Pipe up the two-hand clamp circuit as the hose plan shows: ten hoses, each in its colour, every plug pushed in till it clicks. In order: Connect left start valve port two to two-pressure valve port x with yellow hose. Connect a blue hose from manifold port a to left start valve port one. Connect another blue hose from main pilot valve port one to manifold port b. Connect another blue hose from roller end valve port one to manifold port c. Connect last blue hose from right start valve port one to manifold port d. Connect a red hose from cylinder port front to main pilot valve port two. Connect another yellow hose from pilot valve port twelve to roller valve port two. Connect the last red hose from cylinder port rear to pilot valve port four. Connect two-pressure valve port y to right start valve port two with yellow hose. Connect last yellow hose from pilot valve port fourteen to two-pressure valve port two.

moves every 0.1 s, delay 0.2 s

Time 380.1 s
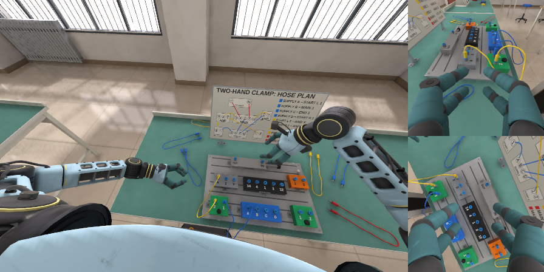C554 R564613317470594517550500587052t519466631i519534631m481534631r481466631e619584247 L477656305591542497497500400022t519519632i519480631m481481631r481519631e388578267

B518527437
B515523446
B511518459
B507511476
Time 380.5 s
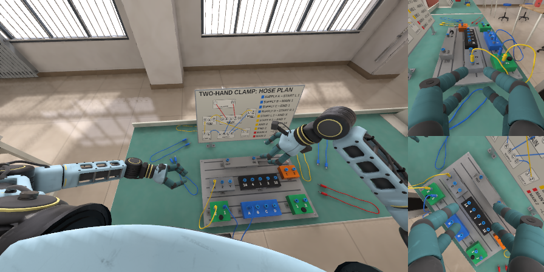C554 R565613316471594517550500587052t519466631i519534631m481534631r481466631e620583245 L477656304591542497497500400022t519519632i519480631m481481631r481519631e388578267

hold
hold
hold
hold
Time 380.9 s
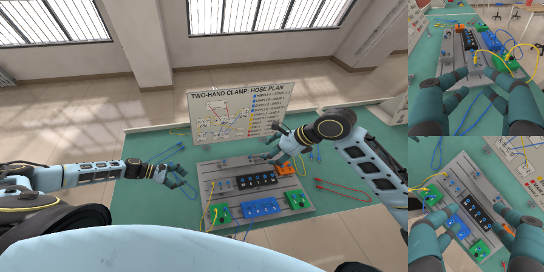C554 R565613316470594517550500587052t519466631i519534631m481534631r481466631e619583244 L477656304591542497497500400022t519519632i519480631m481481631r481519631e388578270

hold
hold
hold
hold
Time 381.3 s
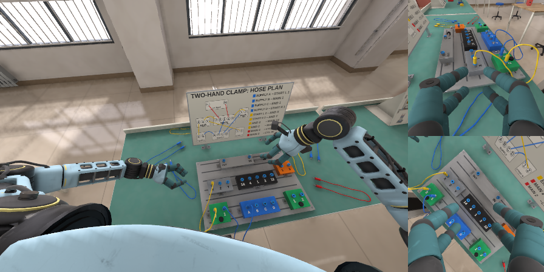C554 R564613317470594517550500587052t519466631i519534631m481534631r481466631e619583245 L477656305591542497497500400022t519519632i519480631m481481631r481519631e388578270

hold
R493498499502500503500t500510500i500490500m500490500r500510500 L497501504500503504500
R484497499503499506500t500512500i500488500m500488500r500512500 L492503510501507509500e503498509
R471495500506498510500t500512500i500488500m500488500r500512500 L485506519502512516500e505495515
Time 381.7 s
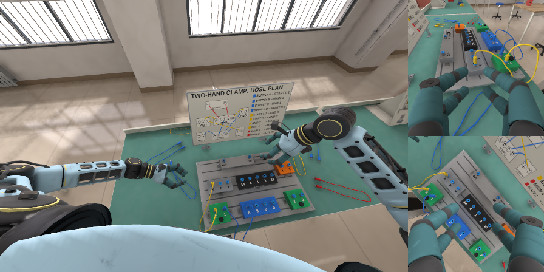C554 R564613317470594517550500587049t519468631i519533631m481533631r481467631e619584245 L477656305590543497496500400022t519519632i519480631m481481631r481519631e388578271

R459494500508498514500t500512500i500487500m500488500r500512500 L479509526504517523500
R447492501511497518500t500505498i500493498m500493498r500507498 L472513533507521530500
R438491501512497522500t500516494i500476491m500477491r500523491 L467516538510524534500
R434490501513496524500t500504499i500494498m500494498r500506498 L464517541514526536500
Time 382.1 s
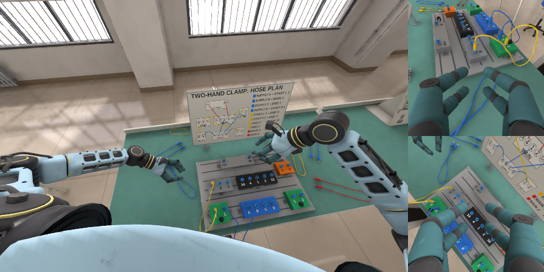C554 R550611317455586524548500588020t519483631i519518631m481519631r481481631e616588244 L470660313575564483477501403022t519519632i519481631m481481631r481519631e390576278

R433490500513496525500t500514495i500479491m500479491r500521491 L463518541517526536500
R438491500513497524500t500494503i500507504m500507504r500493504 L462519540520526535500
R446492500511498521500t500505498i500491497m500491497r500509497 L462521538522526532500
R459494499508498516500t500493503i500510504m500509504r500491504 L465523534521524528500e518500518
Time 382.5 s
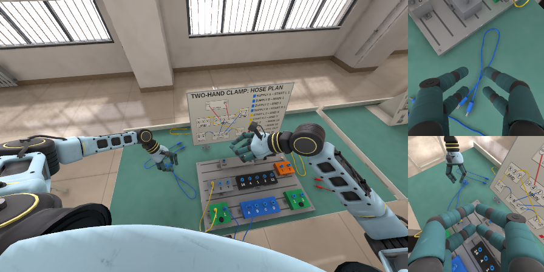C554 R526607317432565533543500590000t519492628i519505627m481506627r481494627e608598243 L455668327534592480447501415022t519519632i519481631m481481631r481519631e397575288

R471496499506498511500i500508503m500507503r500493503 L470526528519520522500
R484498499504499507500 L478526520514514515500
L487523512508508508500
L494514504504503504500
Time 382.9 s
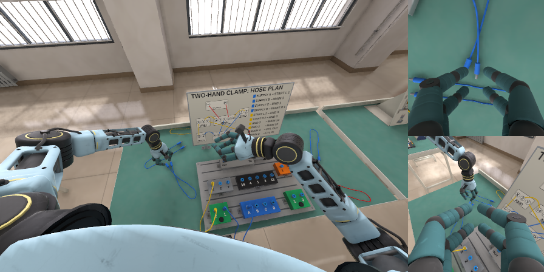C554 R513606318422551536541500591012t519485631i519513630m481514631r481486631e602603242 L442678339502600498426500433022t519519632i519481631m481481631r481519631e403576293

L498506500
hold
hold
hold
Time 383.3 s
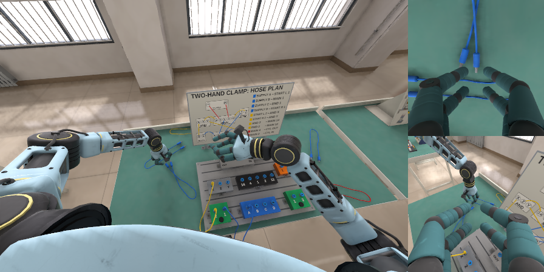C554 R513606318421550536541500591013t519485631i519514631m481515631r481485631e602604242 L441681340500600500425500434022t519519632i519481631m481481631r481519631e404578293

L499508497
L498516496
L498519496
L499517497
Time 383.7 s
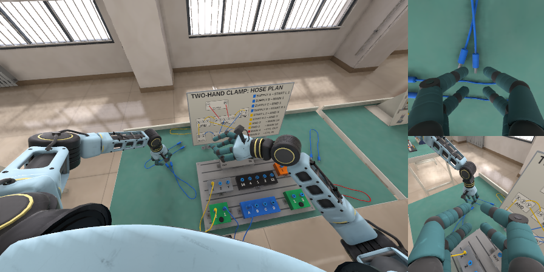C554 R513606318421550536541500591013t519485631i519514631m481515631r481485631e602603242 L441685340500600500425500434022t519519632i519481631m481481631r481519631e405579293

L501513498
L503509500
L503507501
L503506501t500494500i500504501m500506500r500494500
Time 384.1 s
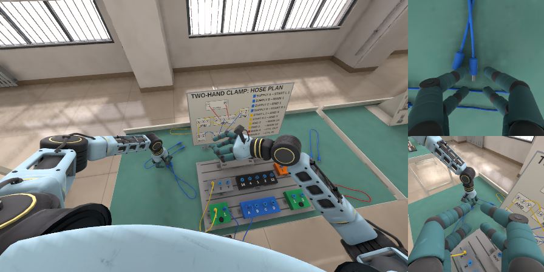C554 R513606318421550536541500591013t519485631i519514631m481515631r481485631e602604242 L441689339500600500425500434022t519519632i519481631m481481631r481519631e408582294

L502505500i500503501
Li500504501m500506500
Lt500494500i500505500m500506500r500494500
Lt500494500i500506500m500506500r500494500
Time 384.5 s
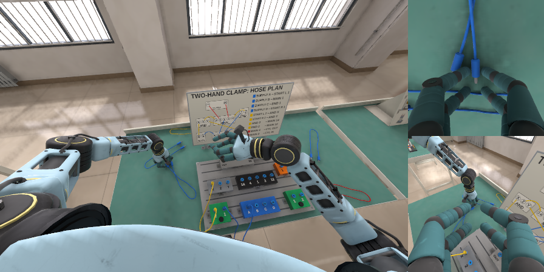C554 R513606318421550536541500591013t519485631i519514631m481515631r481485631e602604242 L441690341500600500425500434014t519514631i519484631m481485631r481515631e409583295

Lt500494500i500506500m500506500r500494500
Lt500499500i500501500m500506500r500494500
L499504500m500506499r500494499
Lt500491496i500513495m500510495r500490495
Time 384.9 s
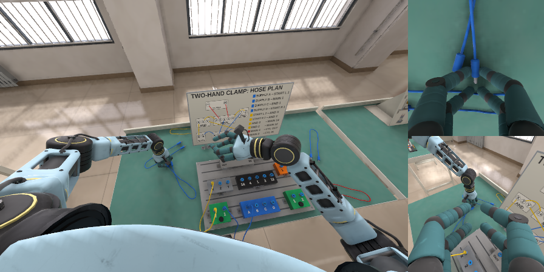C554 R513606318421550536541500591013t519485631i519514631m481515631r481485631e602604242 L441690341500600500425500434009t519512632i519486632m481492631r481508631e409583295

Lt500484493i500523489m500518489r500482489
L499502499t500479489i500530483m500526483r500474483
L499495499m500524484
L499486499r500476484
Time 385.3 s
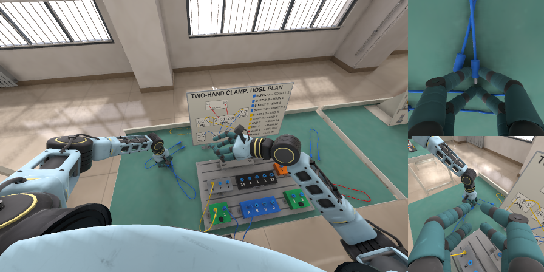C554 R513606318421550536541500591013t519485631i519514631m481515631r481485631e602604242 L441690340500600500425500434006t519510631i519488631m481495630r481505630e409583294

L501472499500499500500
R499500498 L504461498499497499500e484479500
R495505500 L513451499497493497500e485476501
R489511504 L522444499495488495500
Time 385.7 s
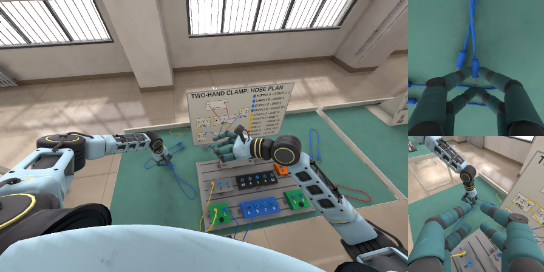C554 R513606318421550536541500591013t519485631i519514631m481515631r481485631e602604241 L442682340500600500426500433005t519509631i519488631m481495630r481505630e405579293

R479520510 L533440499492483492500
R469528514 L539440499491480490500
R460536518 L540445499491480489500
R454541520 L537452499492481490500
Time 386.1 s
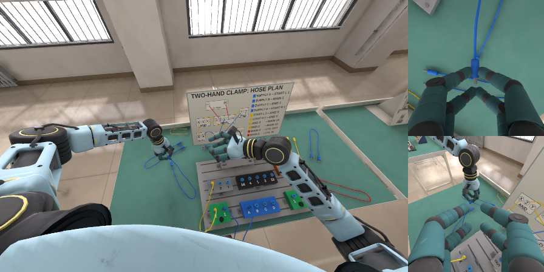C554 R506612321421550536541500591014t519485631i519515631m481515631r481485631e596607245 L452662340510599494440501420005t519509630i519488631m481495630r481505630e401571294

R455540520 L529463498494485492500
R460536517 L521474498496490494500
R470527513 L512485498498494496500
R479519508
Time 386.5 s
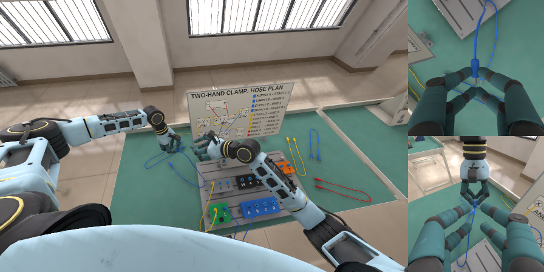C554 R489628329421550535541500591014t519485631i519515631m481515631r481485631e582611250 L464647340522597490457500410005t519509630i519488631m481495630r481505630e400568294

R489510504
hold
L501499499
hold
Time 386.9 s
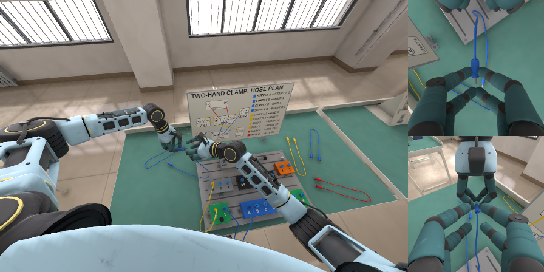C554 R485631331421550536541500591014t519485631i519515631m481515631r481485631e577612252 L465646340523597490459500409005t519509630i519488631m481495630r481505630e400568294

hold
hold
hold
L501499499
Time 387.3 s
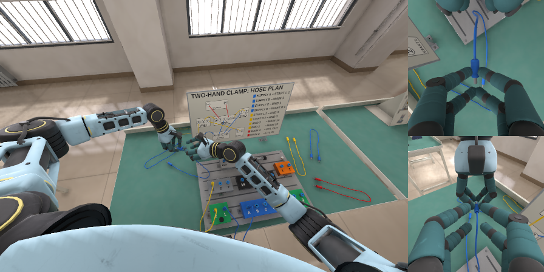C554 R485632331421550536541500591014t519485631i519515631m481515631r481485631e577612252 L465646340523597490459500409005t519509630i519488631m481495630r481505630e400568294

L502499499
hold
hold
hold
R496504501
